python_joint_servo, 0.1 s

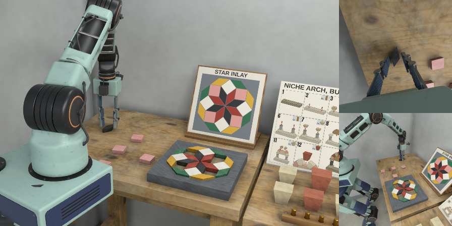R joints -19 55 21 77 -21 53 23, 541 310 36, -1 0 -100, 37 -93 0, 42. Torso joints 329. Base. Camera -520 -667 652, 78 51 -37, 55 -83 2
arm.servo_j([-0.326, 0.957, 0.362, 1.339, -0.371, 0.917, 0.398])
arm.gripper.move(0.042)
torso.move(0.329)
base.move(0.000, 0.000, 0.000)

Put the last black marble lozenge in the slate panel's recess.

arm.servo_j([-0.330, 0.958, 0.358, 1.344, -0.375, 0.907, 0.403])
arm.gripper.move(0.027)
